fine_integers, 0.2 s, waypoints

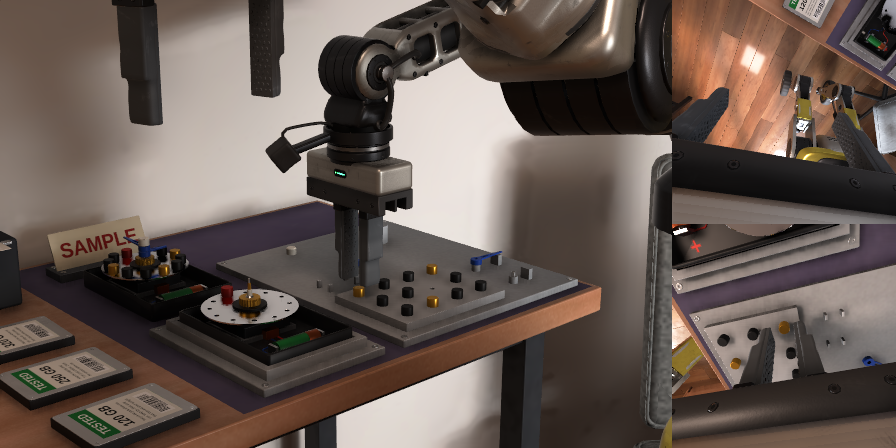R 411 -77 895, 0 0 -100, 97 -26 0, 22. L 298 271 1142, 0 0 -100, 0 -100 0, 110. Base. Camera -190 824 1266, 55 -79 -28, -82 -57 -1
41078,-7740,89543,-24880,-19167,63,2186,29837,27121,114193,31404,-24,-10,11000,0,0,0

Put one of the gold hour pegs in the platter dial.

41062,-7762,88185,-24801,-19254,77,2187,29846,27117,114156,31404,-23,-9,11000,-11,7,0
